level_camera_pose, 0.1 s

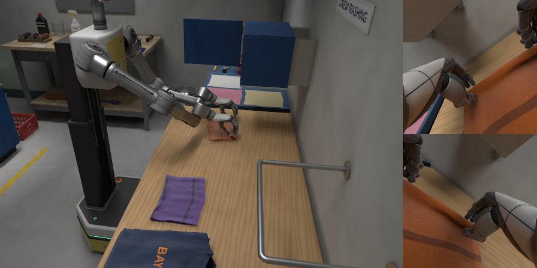R 183 912 1580, 42 91 -3, 91 -42 -6, 25, tips 15 30 134, 25 70 137, 6 72 137, -12 77 134. L 200 912 1771, 43 90 -5, -90 43 9, 23, tips 16 -32 134, 26 -69 137, 7 -73 137, -12 -75 133. Base. Camera 1749, 0 51 86, 100 -1 0
R546728645542591497591458494025t500500500i500500500m500500500r500500500 L550728693543590495410543509023t500500500i500500500m500500500r500500500 B500500500

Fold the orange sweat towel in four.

R547728645542591497591458494064t497480499i500518498m501518498r500512497 L552727692543590495410543509060t497521500i499482498m499485499r500488498
